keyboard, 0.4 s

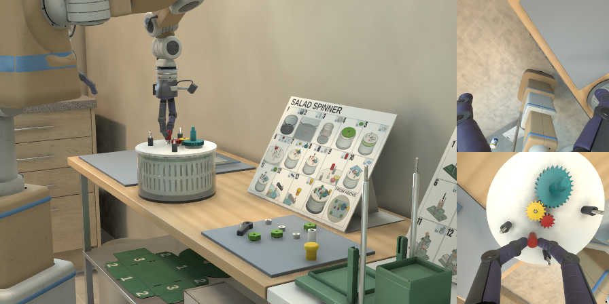R -175 328 1851, -1 100 -3, -26 -3 -97, 13, tips 0 -16 146, 0 14 147. L -516 249 2058, -2 100 -1, 99 2 -12, 126, tips 0 101 127, 0 -102 129. Base. Camera 500, 0 21 98, 100 1 0

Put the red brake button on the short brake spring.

R> z4 thumb 0 -11 3 index 0 14 4 L> thumb 0 -8 7 index 0 13 8
